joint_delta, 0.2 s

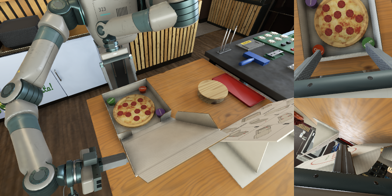R joints 62 38 -64 55 141 -71 68, 747 -198 87, 9 95 -31, -94 -2 -34, 0. L joints 96 -7 -101 131 -108 93 -42, 371 -93 99, 37 0 -93, -2 -100 -1, 127. Torso joints 665. Base. Camera 952 -224 571, -63 28 -72, 46 89 -6

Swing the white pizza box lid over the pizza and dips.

R505499488495510501606501 L457481528507567475520501 B500500500
